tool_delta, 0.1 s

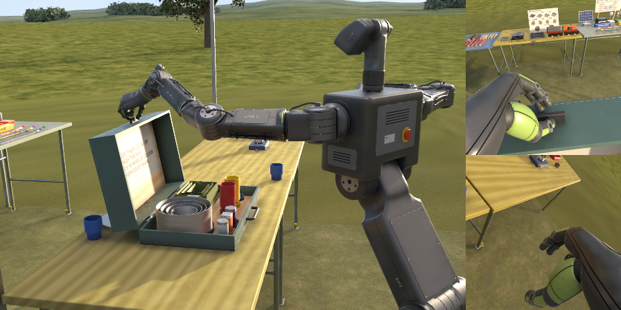R 503 424 2053, 0 100 0, -15 0 99, 71, tips 15 4 124, 24 89 126, 6 89 125, -10 40 66, -21 40 59. L -374 277 1734, -12 82 56, 99 14 1, 18, tips 15 -30 124, 24 -63 125, 6 -63 125, -10 -40 66, -22 -39 60. Base. Camera 668, 0 24 97, 100 2 0

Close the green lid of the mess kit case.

R500500500500500500501t500500500i500500500m500500500r500500499l500500499 L497502504500500500492t500496500i500505500m500505500r500500500l500500500 B500500500
